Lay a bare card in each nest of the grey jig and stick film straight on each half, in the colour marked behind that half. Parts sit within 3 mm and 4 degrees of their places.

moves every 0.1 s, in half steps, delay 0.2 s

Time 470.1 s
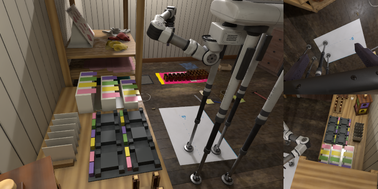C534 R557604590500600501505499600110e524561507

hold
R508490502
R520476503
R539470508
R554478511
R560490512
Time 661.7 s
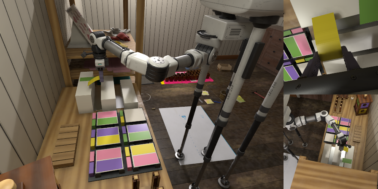C534 R453624462500600499481501598050e525580405

R599536440e591532433
R599532440e596528439
R600536441e600528446
R599538440e608530451
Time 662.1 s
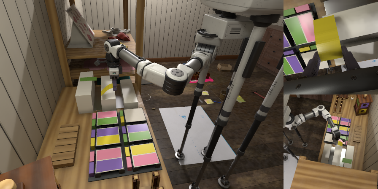C534 R470629452500600500481500598050e539585394

R597540441e612528458
R596542442e616526465
R589548446
R578552451
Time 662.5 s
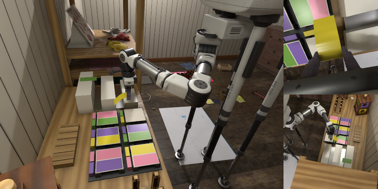C534 R490637440500600500481500598050e560591384

R560548464
R541540475
R520524487
hold
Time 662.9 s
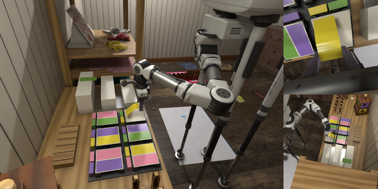C534 R506647430500600500481500598050e583597381

hold
hold
R500522500
R500544500498500501500
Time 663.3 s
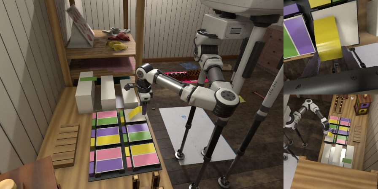C534 R508649429500600500481500598050e584598381

R500554500
R500546500e505516504
R502532499e504508503
R500516500500500500512
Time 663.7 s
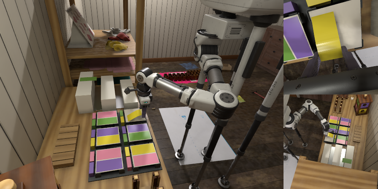C534 R508656429500600500481500598050e585601381

hold
R500500500
hold
hold
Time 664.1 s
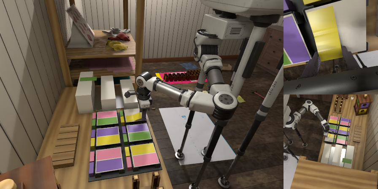C534 R508660429500600499481501598050e585602382

hold
hold
R498492505
R498484513503500501500
R496484525507500501500
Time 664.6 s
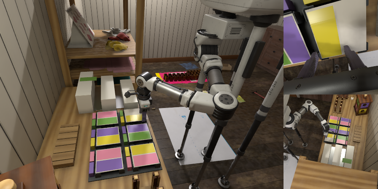C534 R508660429500600500481500598062e586602382

R495492535510500501500
R494502538508500502500
R494510531505500502500
R496514518
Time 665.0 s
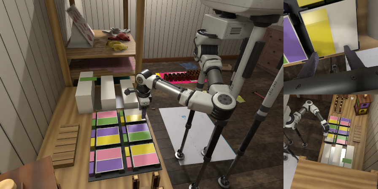C534 R507658434500600504481496598062e583604382

R497516506503500501500
R485510497
R468504493
R444504490
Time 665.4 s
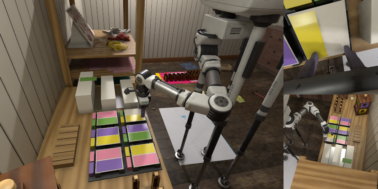C534 R507660437499600506481494598062e582606383

R428502486e444492506
R419502486e439492509
R425502485e446492510
R451502491
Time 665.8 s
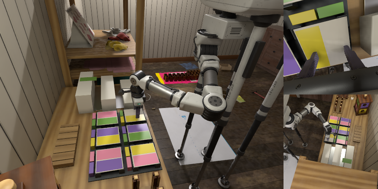C534 R496660435500600506481494598062e572605384

hold
hold
hold
R496480505
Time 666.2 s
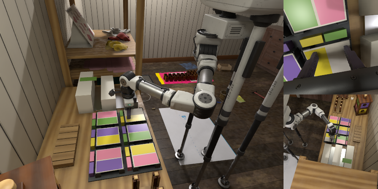C534 R488660434499600506481494598062e567604385

R489454513
R479424523
R468414536e444454506
R450424553497500499500
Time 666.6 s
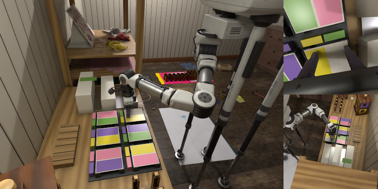C534 R486656434499600506481494598062e566603385

R433442569
R423460580497500499500
R420470582
R419478584497500499500e399476566
